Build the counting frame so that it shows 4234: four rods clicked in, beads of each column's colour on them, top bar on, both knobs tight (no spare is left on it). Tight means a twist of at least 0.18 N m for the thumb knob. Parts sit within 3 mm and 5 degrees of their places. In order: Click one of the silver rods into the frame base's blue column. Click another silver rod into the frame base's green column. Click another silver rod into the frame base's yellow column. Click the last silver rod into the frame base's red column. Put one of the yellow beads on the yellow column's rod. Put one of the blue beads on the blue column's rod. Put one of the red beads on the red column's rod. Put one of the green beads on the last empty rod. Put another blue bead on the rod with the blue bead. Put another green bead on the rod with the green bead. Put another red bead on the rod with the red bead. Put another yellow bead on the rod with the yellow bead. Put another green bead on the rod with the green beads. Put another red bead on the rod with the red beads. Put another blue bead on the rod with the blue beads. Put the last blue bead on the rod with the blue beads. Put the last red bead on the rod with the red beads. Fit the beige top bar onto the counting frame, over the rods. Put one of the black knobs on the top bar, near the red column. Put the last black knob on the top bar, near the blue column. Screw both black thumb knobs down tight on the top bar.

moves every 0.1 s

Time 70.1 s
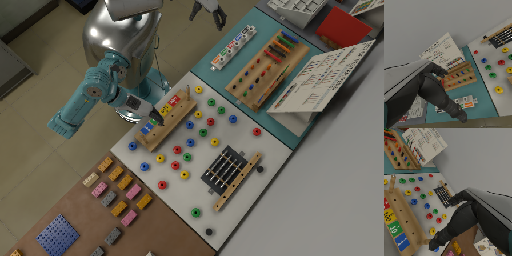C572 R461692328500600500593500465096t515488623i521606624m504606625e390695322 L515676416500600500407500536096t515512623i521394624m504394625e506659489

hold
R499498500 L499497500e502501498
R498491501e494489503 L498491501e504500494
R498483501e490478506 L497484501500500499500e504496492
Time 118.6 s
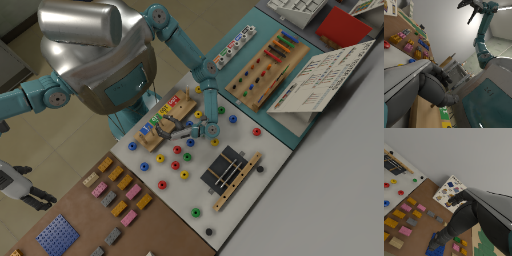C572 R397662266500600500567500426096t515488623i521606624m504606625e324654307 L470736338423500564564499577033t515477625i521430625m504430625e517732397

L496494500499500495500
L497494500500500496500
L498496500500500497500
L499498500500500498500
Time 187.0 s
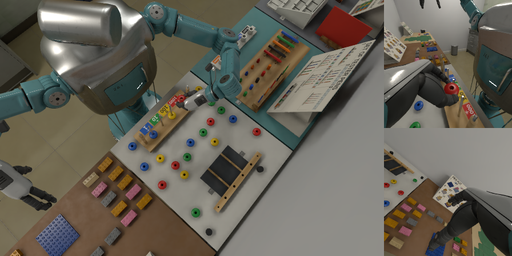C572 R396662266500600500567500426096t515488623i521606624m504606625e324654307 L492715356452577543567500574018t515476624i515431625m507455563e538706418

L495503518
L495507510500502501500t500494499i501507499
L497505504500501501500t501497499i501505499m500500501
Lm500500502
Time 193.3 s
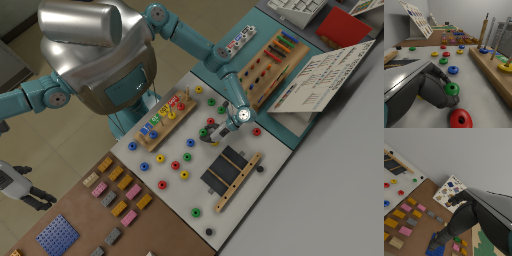C572 R396662266500600500567500426096t515488623i521606624m504606625e324654307 L517758332442577528544500590022t516479624i515427626m507456574e530718404

Lt500497500i500506500
Lt500498500i500503499
Lt500495499i501506498m500500498
Lt500491498i501510497m500500497
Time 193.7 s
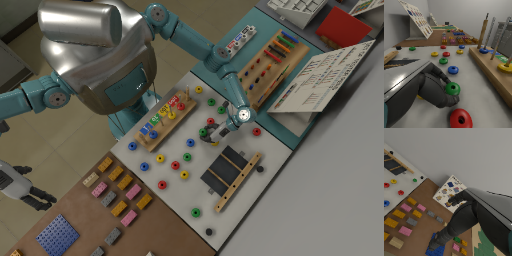C572 R396662266500600500567500426096t515488623i521606624m504606625e324654307 L517758332442577528544500590020t516478624i516430626m507456574e530718404

Li501509498m500500497
L500499500i500508499m500500497
L500493500t499495499i500504499m500500497
L499484500t500497500i500503500m500500497
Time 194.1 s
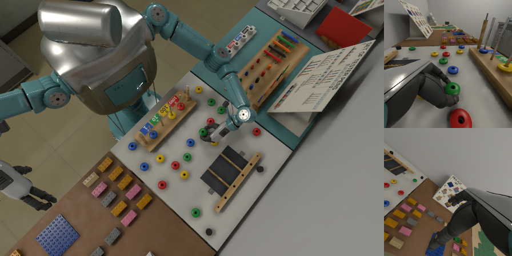C572 R397663266500600500567500426096t515488623i521606624m504606625e324654307 L517757332443577529544500590019t515477624i515430625m507456570e530718404

L495474500499501500500m500500497
L489466501500502500500
L477462502500502500500t500495499i500506499
L466462503500503501500t501494499i501507499e507490509
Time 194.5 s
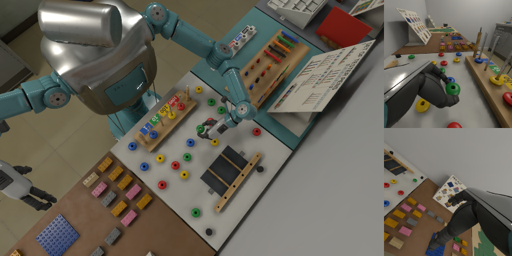C572 R397662266500600500567500426096t515488623i521606624m504606625e324654307 L512744332444577529546500589020t515478624i515430626m507456567e533714406

L459463504500503501500t501493499m500499499
L457464504500503500500t500492498i501508498m500499498
L456465505500503501500t500490498i501509498m500499498
L456465505500503501500i501510498m500500498
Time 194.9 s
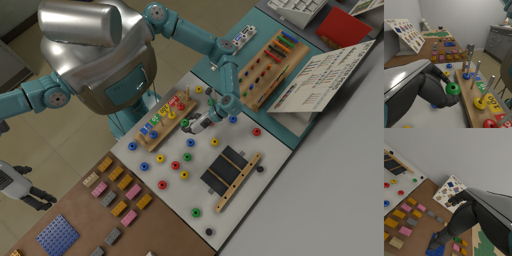C572 R396662266500600500567500426096t515488623i521606624m504606625e324654307 L494729334445577532550500587019t515477624i515431625m507455565e534711408

L456465504500503501500t501489498m500500498
L458468504500503501500
L462477505500503501500
L468487507
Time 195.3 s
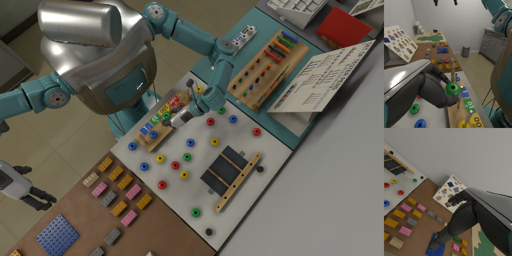C572 R396662266500600500567500426096t515488623i521606624m504606625e324654307 L476716336446577534554500584019t515477624i515431626m507455563e534707403

L478499507500501500500
L488507507
Lt501492499i501509498
L499502501t501495499i501506498
